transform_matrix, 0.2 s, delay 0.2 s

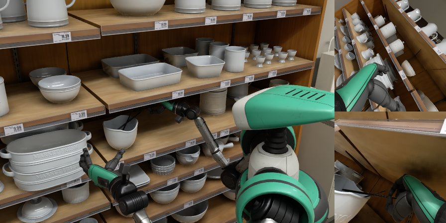R 552 -402 159, 86 -12 -49, 48 -8 87, 0, tips 18 36 107, 19 51 108, 6 44 67, -10 41 60, -22 41 54. L 542 98 212, 25 -95 17, -97 -25 2, 96, tips 15 12 123, 21 -106 124, 4 -106 125, -13 -107 122, -28 -104 102. Camera 146 952 760, 20 -89 -40, -97 -22 1
right matrix: 0.145 0.485 0.862 0.552 0.989 -0.083 -0.119 -0.402 0.014 0.871 -0.492 0.159; gripper: 0.000; thumb: 0.018 0.036 0.107; index: 0.019 0.051 0.108; middle: 0.006 0.044 0.067; ring: -0.010 0.041 0.060; little: -0.022 0.041 0.054
left matrix: -0.020 -0.968 0.249 0.542 0.170 -0.249 -0.954 0.098 0.985 0.023 0.170 0.212; gripper: 0.096; thumb: 0.015 0.012 0.123; index: 0.021 -0.106 0.124; middle: 0.004 -0.106 0.125; ring: -0.013 -0.107 0.122; little: -0.028 -0.104 0.102

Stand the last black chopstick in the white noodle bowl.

right matrix: 0.099 0.584 0.806 0.572 0.964 0.146 -0.224 -0.374 -0.248 0.799 -0.548 0.153; thumb: 0.018 0.039 0.105; index: 0.020 0.048 0.107; middle: 0.006 0.044 0.068; ring: -0.010 0.041 0.059; little: -0.021 0.041 0.055
left matrix: -0.021 -0.968 0.248 0.542 0.170 -0.248 -0.954 0.097 0.985 0.022 0.170 0.212
